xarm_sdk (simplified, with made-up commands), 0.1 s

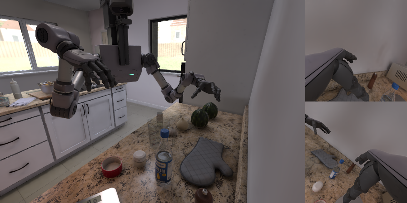R 522 -247 1356, 17 21 -96, 79 55 26, 96, tips 15 -12 123, 26 105 124, 5 106 125, -16 106 122, -40 102 103. L 585 231 1262, 39 -81 -44, -91 -27 -31, 96, tips 15 12 123, 26 -105 124, 5 -106 125, -16 -106 122, -40 -102 103. Base. Camera 1023 -336 1467, -81 49 -33, 52 85 0
right.set_servo_cartesian([522.2, -246.6, 1356.5, 164.8, -4.4, 125.9])
right.set_gripper_position(850)
right.move_thumb(15.0, -12.1, 123.1)
right.move_index(25.9, 105.4, 124.4)
right.move_middle(5.0, 106.3, 125.3)
right.move_ring(-16.1, 106.2, 121.7)
right.move_little(-39.7, 102.0, 103.2)
left.set_servo_cartesian([585.4, 230.9, 1261.7, -144.5, -57.4, -104.8])
left.set_gripper_position(850)
left.move_thumb(15.0, 12.0, 123.1)
left.move_index(25.9, -105.5, 124.4)
left.move_middle(5.0, -106.2, 125.3)
left.move_ring(-16.1, -106.3, 121.7)
left.move_little(-39.7, -102.0, 103.2)
base.move(0.0, 0.0, 0.0)

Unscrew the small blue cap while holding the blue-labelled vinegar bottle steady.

right.set_servo_cartesian([546.0, -213.7, 1335.6, 162.9, -5.1, 127.6])
left.set_servo_cartesian([606.8, 187.1, 1226.3, -152.3, -58.6, -105.7])
left.move_index(25.9, -105.4, 124.4)
